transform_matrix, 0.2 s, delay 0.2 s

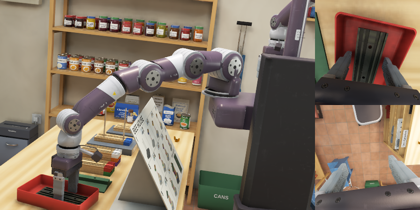R 343 -58 357, 0 0 -100, 0 100 0, 94. L -246 657 29, -1 0 -100, -95 30 1, 72. Base. Camera -1407 432 611, 97 -2 -24, 1 -99 10
right matrix: -1.000 0.000 0.000 0.343 0.000 1.000 -0.002 -0.058 0.000 -0.002 -1.000 0.357; gripper: 0.094
left matrix: -0.299 -0.954 -0.007 -0.246 -0.954 0.299 0.002 0.657 0.000 0.007 -1.000 0.029; gripper: 0.072
base: 0.000 0.000 0.000

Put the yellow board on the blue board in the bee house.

right matrix: -1.000 0.000 -0.001 0.343 0.000 1.000 0.000 -0.059 0.001 0.000 -1.000 0.357
left matrix: -0.299 -0.954 -0.007 -0.230 -0.954 0.299 0.003 0.653 0.000 0.007 -1.000 0.087
